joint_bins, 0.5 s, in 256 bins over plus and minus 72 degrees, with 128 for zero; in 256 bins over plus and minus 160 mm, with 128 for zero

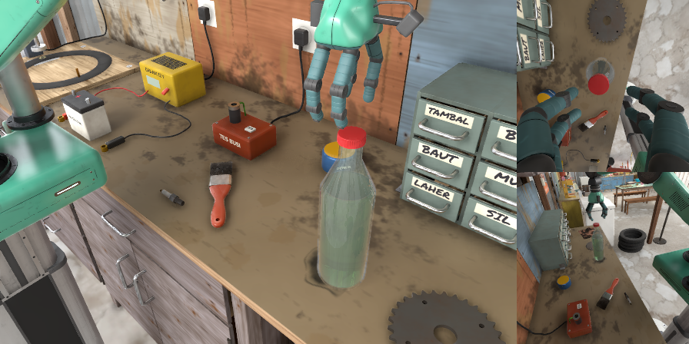R joints -41 45 52 0 84 123, 518 394 360, 0 0 -100, 13 -99 0, 70, tips 19 -43 147, 18 43 147, -18 43 146, -18 -42 146. Torso joints 928. Camera 817 -86 643, -58 57 -58, 73 68 -6

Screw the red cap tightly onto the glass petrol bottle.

128 108 154 128 122 128 142 128 128 128 128 128 128 128 128 128 128 128 128 128
